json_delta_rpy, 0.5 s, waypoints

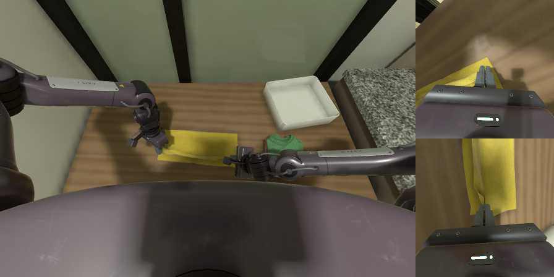R 347 -106 54, 44 27 -86, 90 -8 43, 2. L 381 211 53, -25 2 -97, 59 80 -14, 1. Base. Head 0 64. Camera 117 0 722, 43 0 -90, 0 -100 0

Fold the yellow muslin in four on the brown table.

{"right": {"position": {"x": -6.6, "y": 0.1, "z": -1.7}, "rotation": {"roll": 0.0, "pitch": -0.3, "yaw": 0.0}, "grip": 0.01}, "left": {"position": {"x": -5.2, "y": 0.1, "z": -0.4}, "rotation": {"roll": 0.1, "pitch": 1.3, "yaw": 0.5}, "grip": 0.00}, "base": {"forward": 0.2, "left": 0.0, "turn_left": 0.0}}
